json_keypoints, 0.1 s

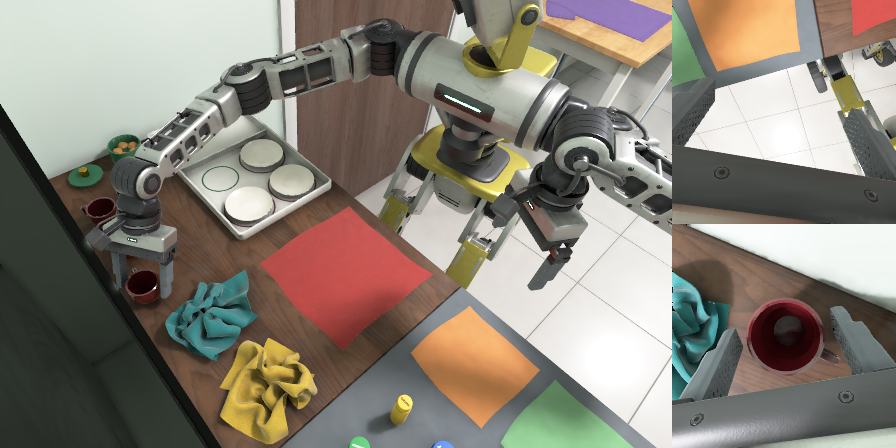R 669 -286 42, 37 18 -91, 43 -90 0, 76. L 303 218 222, 0 0 -100, -63 -78 0, 110. Base. Camera 813 236 750, -53 -38 -76, -63 78 5
{"right": {"points": [624.9, -307.0, 152.1, 648.1, -242.3, 42.6, 689.5, -328.9, 42.3]}, "left": {"points": [303.3, 217.6, 342.1, 262.3, 167.4, 222.0, 344.0, 268.4, 222.2]}, "base": [0.0, 0.0, 0.000]}

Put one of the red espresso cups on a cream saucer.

{"right": {"points": [627.6, -305.7, 146.0, 651.1, -241.2, 36.5, 692.4, -327.8, 36.4]}, "left": {"points": [303.0, 217.5, 342.1, 262.0, 167.3, 222.0, 343.7, 268.4, 222.2]}, "base": [-0.2, 0.0, 0.000]}
